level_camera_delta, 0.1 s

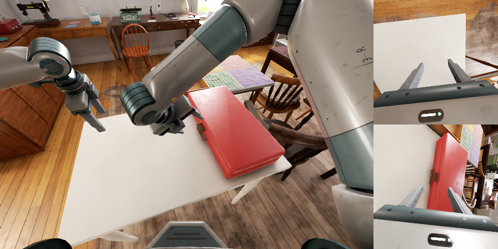R 13 387 351, 40 77 50, 77 -57 27, 80. L -337 399 383, -6 99 16, -30 -17 94, 80. Base. Head 0 48. Camera 581, 0 75 67, 100 0 0

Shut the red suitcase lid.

done
